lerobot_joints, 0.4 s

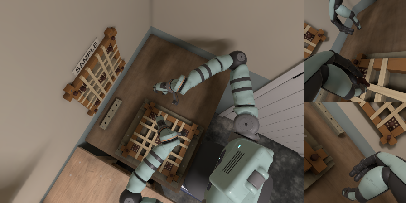R joints 85 83 -63 122 90 -81 83, 529 -234 108, -1 0 -100, 99 11 -1, 25, tips 13 21 105, 18 58 105, 4 58 106. L joints 97 33 -68 115 81 -92 94, 451 -86 97, 5 -3 -100, -79 62 -6, 10, tips 12 -25 104, 18 -49 105, 3 -46 105. Torso joints 169. Base. Camera 410 89 1091, 13 -25 -96, -88 -48 0
{"right_j1.pos": 84.6, "right_j2.pos": 82.7, "right_j3.pos": -62.8, "right_j4.pos": 122.0, "right_j5.pos": 90.1, "right_j6.pos": -80.6, "right_j7.pos": 82.6, "right_grip.pos": 30, "right_thumb_x.pos": 12.9, "right_thumb_y.pos": 20.7, "right_thumb_z.pos": 104.5, "right_index_x.pos": 18.0, "right_index_y.pos": 57.7, "right_index_z.pos": 105.3, "right_middle_x.pos": 3.7, "right_middle_y.pos": 57.9, "right_middle_z.pos": 105.6, "left_j1.pos": 96.9, "left_j2.pos": 33.2, "left_j3.pos": -67.7, "left_j4.pos": 115.2, "left_j5.pos": 81.2, "left_j6.pos": -92.4, "left_j7.pos": 93.8, "left_grip.pos": 12, "left_thumb_x.pos": 12.4, "left_thumb_y.pos": -25.3, "left_thumb_z.pos": 104.4, "left_index_x.pos": 18.1, "left_index_y.pos": -49.4, "left_index_z.pos": 105.4, "left_middle_x.pos": 3.2, "left_middle_y.pos": -46.3, "left_middle_z.pos": 104.6, "t1.pos": 168.7, "forward.pos": 0.0, "left.pos": 0.0, "turn_left.pos": 0.0}

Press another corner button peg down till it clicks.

{"right_j1.pos": 83.4, "right_j2.pos": 83.9, "right_j3.pos": -62.5, "right_j4.pos": 114.7, "right_j5.pos": 89.8, "right_j6.pos": -79.1, "right_j7.pos": 79.5, "right_grip.pos": 31, "right_thumb_x.pos": 12.8, "right_thumb_y.pos": 21.0, "right_thumb_z.pos": 104.5, "right_index_x.pos": 18.0, "right_index_y.pos": 58.4, "right_index_z.pos": 105.9, "right_middle_x.pos": 3.7, "right_middle_y.pos": 57.6, "right_middle_z.pos": 105.4, "left_j1.pos": 101.6, "left_j2.pos": 25.8, "left_j3.pos": -70.2, "left_j4.pos": 124.5, "left_j5.pos": 82.8, "left_j6.pos": -96.4, "left_j7.pos": 104.1, "left_grip.pos": 8, "left_thumb_x.pos": 13.3, "left_thumb_y.pos": -27.9, "left_thumb_z.pos": 103.4, "left_index_x.pos": 17.8, "left_index_y.pos": -47.1, "left_index_z.pos": 104.7, "left_middle_x.pos": 3.2, "left_middle_y.pos": -46.0, "left_middle_z.pos": 104.5, "t1.pos": 168.7, "forward.pos": 0.0, "left.pos": 0.0, "turn_left.pos": 0.0}
